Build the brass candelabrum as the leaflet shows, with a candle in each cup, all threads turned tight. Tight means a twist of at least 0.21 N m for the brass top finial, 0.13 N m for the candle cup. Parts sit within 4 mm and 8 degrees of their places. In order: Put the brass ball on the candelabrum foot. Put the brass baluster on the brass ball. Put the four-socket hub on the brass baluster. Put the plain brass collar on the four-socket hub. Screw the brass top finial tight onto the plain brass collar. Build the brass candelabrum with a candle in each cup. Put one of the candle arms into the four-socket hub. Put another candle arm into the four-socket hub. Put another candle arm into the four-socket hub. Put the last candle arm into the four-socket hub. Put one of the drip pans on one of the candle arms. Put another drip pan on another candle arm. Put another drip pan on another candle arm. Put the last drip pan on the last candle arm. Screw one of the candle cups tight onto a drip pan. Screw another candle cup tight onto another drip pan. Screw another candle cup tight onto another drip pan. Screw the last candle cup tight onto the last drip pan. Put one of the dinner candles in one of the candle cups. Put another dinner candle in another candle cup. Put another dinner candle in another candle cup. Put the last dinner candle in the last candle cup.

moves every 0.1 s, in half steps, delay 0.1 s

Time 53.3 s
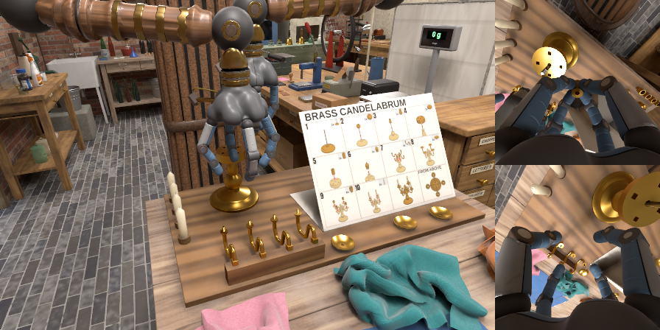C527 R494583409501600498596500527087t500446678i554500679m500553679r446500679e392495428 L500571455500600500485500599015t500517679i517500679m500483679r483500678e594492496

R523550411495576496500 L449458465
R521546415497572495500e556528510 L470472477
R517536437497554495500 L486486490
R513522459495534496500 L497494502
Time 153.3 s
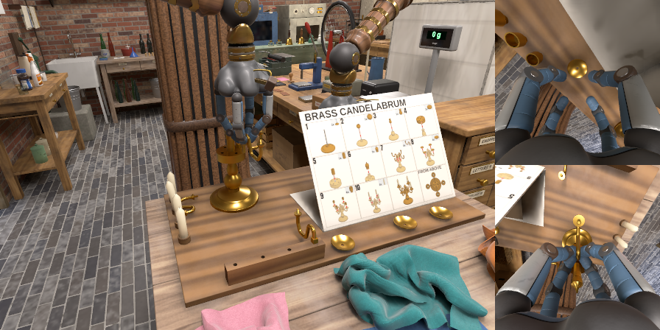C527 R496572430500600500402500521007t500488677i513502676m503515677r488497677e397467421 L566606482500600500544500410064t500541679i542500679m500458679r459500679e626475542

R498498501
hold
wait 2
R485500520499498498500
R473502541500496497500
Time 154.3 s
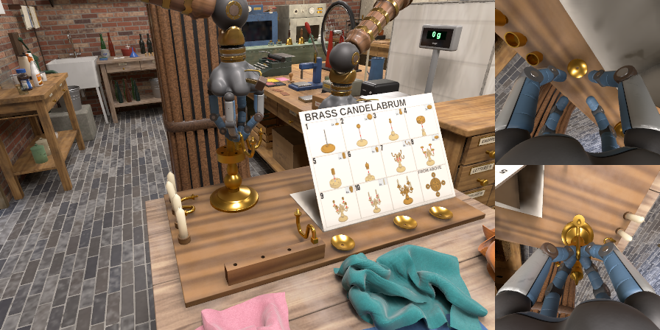C527 R491573439501600500402501519007t500488677i513502676m503515677r488497677e393469422 L566606482500600500544500410064t500541679i542500679m500458679r459500679e626475543

R498514504e507506500
R498508501
R496506501
R497506502
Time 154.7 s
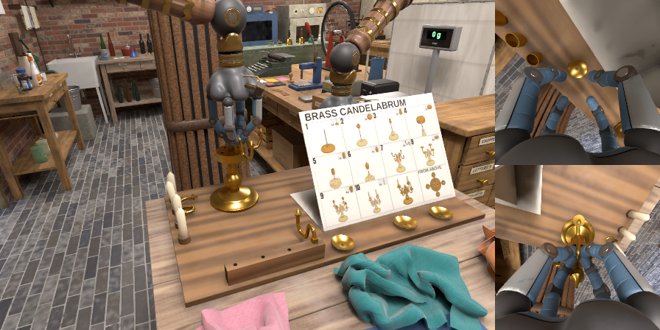C527 R490576440501600501402501519007t500488677i513502676m503515677r488497677e393470422 L566606482500600500544500410064t500541679i542500679m500458679r459500679e626475543

Ri491498495
hold
hold
R499504498
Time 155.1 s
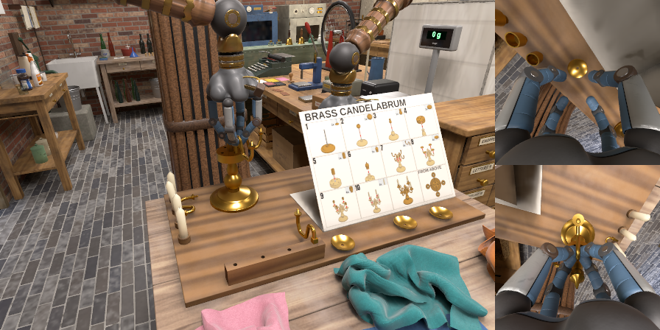C527 R490577440501600501402501518006t500488677i513501676m503514676r488497677e393471422 L566606482500600500544500410064t500541679i542500679m500458679r459500679e626475542

R499502498
R498502501
R498502504
R496502505
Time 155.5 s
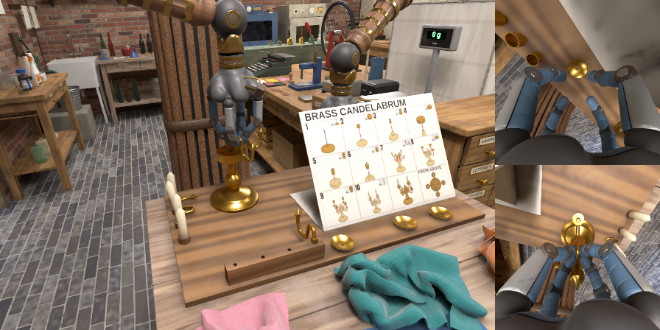C527 R491577440501600501402501519006t500488677i513501676m503514676r488497677e393471422 L566606482500600500544500410064t500541679i542500679m500458679r459500679e626475542

R495502506
R493502505
R492502503
hold
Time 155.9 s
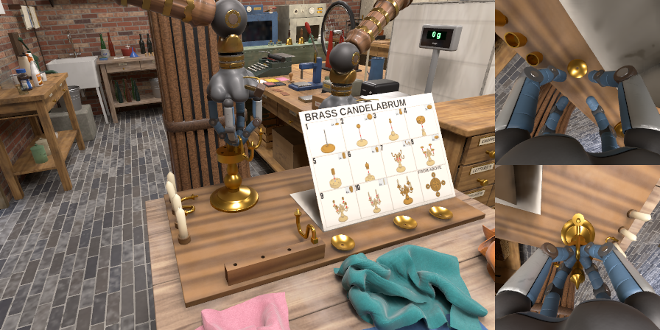C527 R490577440501600500402501518006t500488677i512501675m504514676r488497677e393471422 L566606482500600500544500410064t500541679i542500679m500458679r459500679e626475543

R494502499
R496502498
R498502497
R500502497
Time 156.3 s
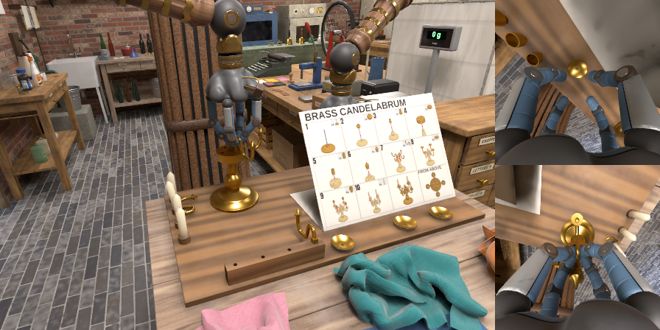C527 R490577440501600501402501518006t500488677i512501676m504514676r488497677e393471422 L566606482500600500544500410064t500541679i542500679m500458679r459500679e626475543

hold
R498500501
R495500503
hold
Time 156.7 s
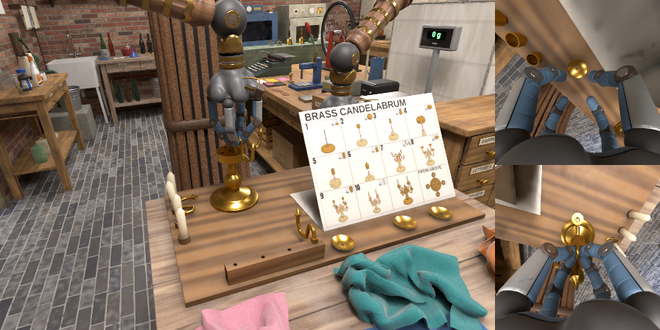C527 R490577440501600501402501519006t500488677i512501676m504514676r488497677e393471422 L566606482500600500544500410064t500541679i542500679m500458679r459500679e626475542

R497500502
hold
hold
R499500498
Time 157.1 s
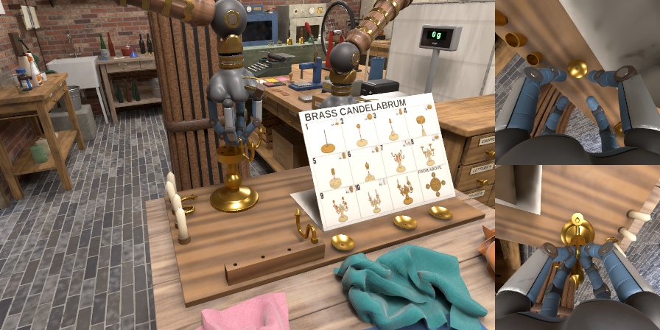C527 R490577440501600501402501519006t500488677i512501676m504514676r488497677e393471422 L566606482500600500544500410064t500541679i542500679m500458679r459500679e626475543

R500500497
R502500499
R501500502
R499500506
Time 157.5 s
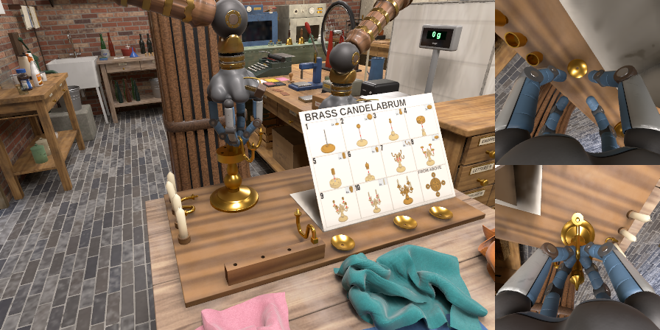C527 R491577440501600501402501519006t500488677i512501676m504514676r488497677e393471422 L566606482500600500544500410064t500541679i542500679m500458679r459500679e626475543

R496500508
R494500509
R493500507
R491500504
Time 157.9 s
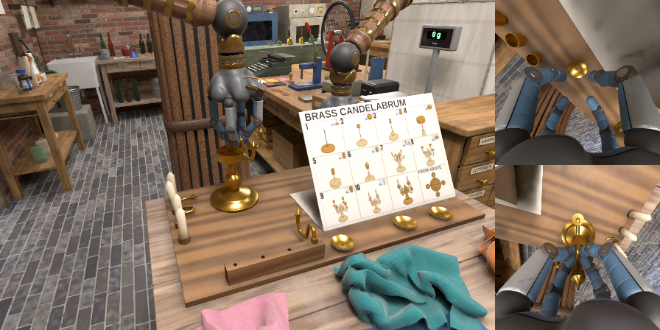C527 R491577441501600501402501518006t500488677i512501676m504514676r488497677e394471422 L566606482500600500544500410064t500541679i542500679m500458679r459500679e626475543

R491498501
R493498500
R493500497
R495500496
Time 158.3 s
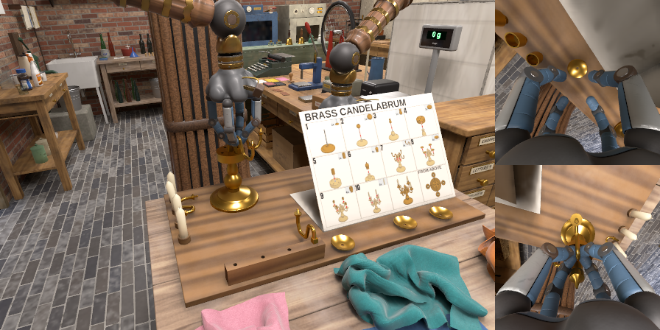C527 R490577441501600501402501518006t500489677i512501676m504514676r488497677e392471422 L566606482500600500544500410064t500541679i542500679m500458679r459500679e626475543

R497500495
R500500493
R501500494
R502500496
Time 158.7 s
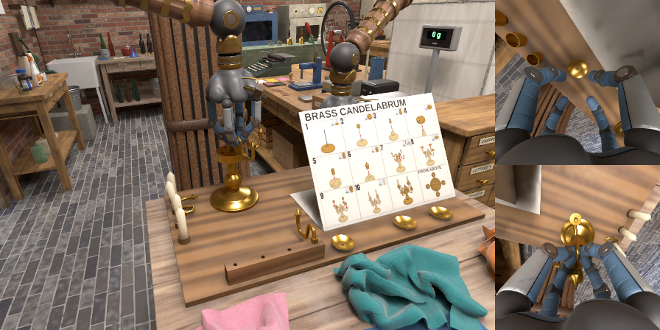C527 R490577440501600501402501519006t500489677i513501676m504514676r487497677e392471422 L566606482500600500544500410064t500541679i542500679m500458679r459500679e626475543

R502500499
R498498501
R495498503
hold
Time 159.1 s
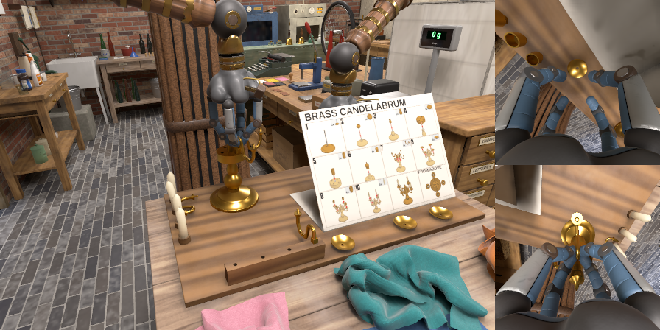C527 R490577440501600501402501519006t500488677i512501676m504514676r487497677e393471422 L566606482500600500544500410064t500541679i542500679m500458679r459500679e626475542

R495500503
hold
hold
R497508502
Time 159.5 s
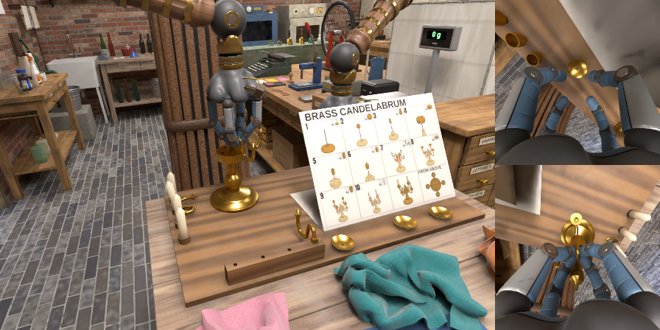C527 R490577440501600501402501519006t500489677i512501676m504514676r487497677e393471422 L566606482500600500544500410064t500541679i542500679m500458679r459500679e626475543

R497518502
R498520501
R497516500e510506500
R496510501
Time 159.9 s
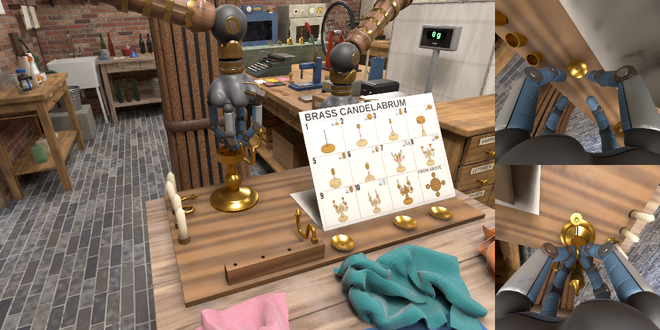C527 R490581440501600501402501519006t500489677i512501676m504514676r487497677e393474422 L566606482500600500544500410064t500541679i542500679m500458679r459500679e626475543

hold
hold
hold
Rt500505496i494499496m496491495r509503494
Rt500498499i501499500m496498499r502503498
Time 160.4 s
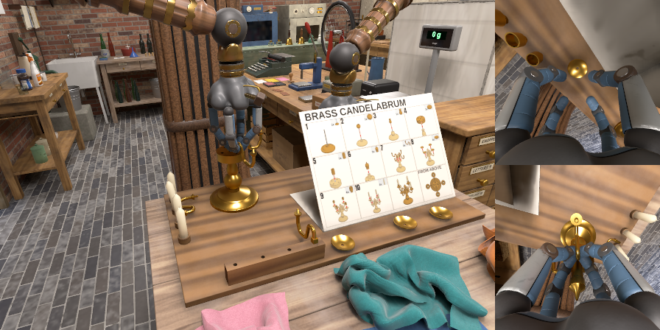C527 R490582440501600501402501518006t500489677i512501676m504514676r487497677e394473422 L566606482500600500544500410064t500541679i542500679m500458679r459500679e626475542

Rt500491501i508499502m496506501r493503501
R497500500t500489502i511500503m497509502r490503502
Rt500489502i511500503m497510503r489504503
Rt500492501i506500502m498508502r491503502
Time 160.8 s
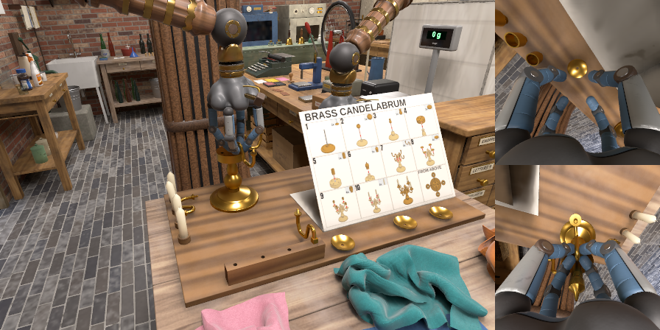C527 R490582440501600501402501519020t500479678i520500677m501520677r481499678e394473422 L566606482500600500544500410064t500541679i542500679m500458679r459500679e626475542

Rt500498500i502500501m499503501r493502502
Rt500501500
Rm501499500
hold
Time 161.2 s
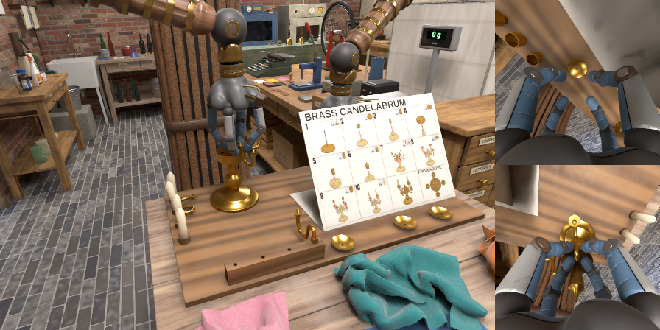C527 R490582440501600501402501519029t500476679i524500679m499524679r477500678e394473422 L566606482500600500544500410064t500541679i542500679m500458679r459500679e626475542

Rr494501502
hold
R498480504r494500503
R498448504
R500430497498508501500r499500501
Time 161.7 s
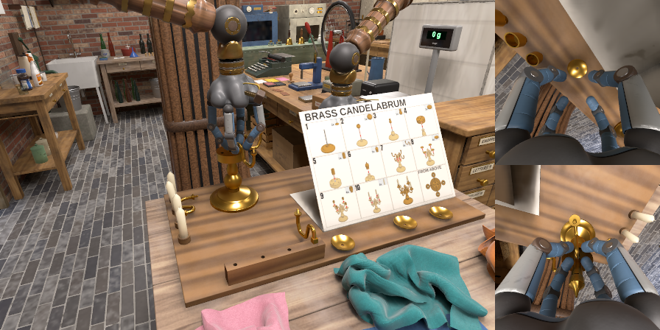C527 R490579440501600501402501519028t500476679i524500679m500524679r473501680e393473422 L566606482500600500544500410064t500541679i542500679m500458679r459500679e626475543

R508428487500520500500r504499499
R518448477500538500500e508478497
R526478467500560500500e520500498
R530500462500574500500r502500499e526518499
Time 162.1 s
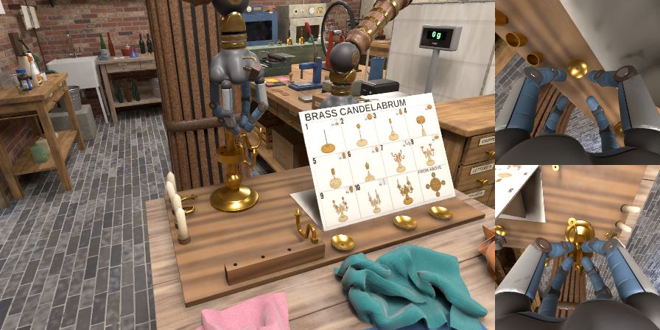C527 R493566436501600500408501540028t500476679i524500679m500524679r475500680e393466422 L566606482500600500544500410064t500541679i542500679m500458679r459500679e626475543

R530510459499576498500e532524500
R533510460497576500500
R531510461497576500500
R531510461499576498500e533524501
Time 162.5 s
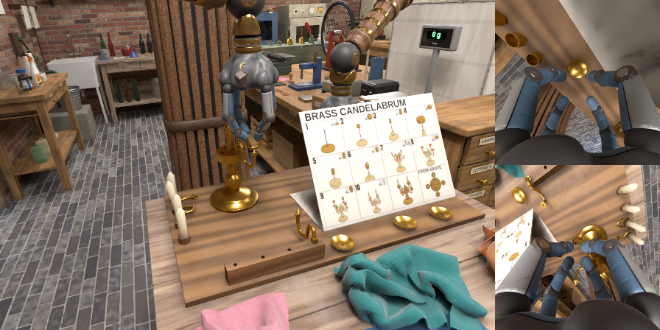C527 R501568427500600499446501584028t500476679i524500679m500524679r476500679e399470421 L566606482500600500544500410064t500541679i542500679m500458679r459500679e626475543

R533510460498576497500e536522502
R531514461498576497500e534526503
R531516464498576497500e532528504
R528518463498576497500e535528505
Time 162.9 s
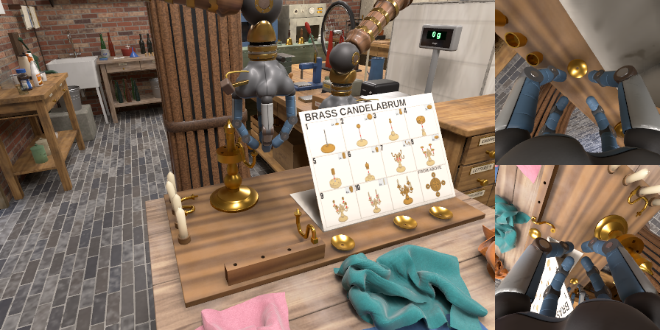C527 R508571418501600498501502600028t500476679i524500679m500524679r477500679e405475422 L566606482500600500544500410064t500541679i542500679m500458679r459500679e626475543

R529520465499576498500e539530507
R528522466498576497500e537532508
R526526467498574497500e536530509
R524528468498574497500e534532510
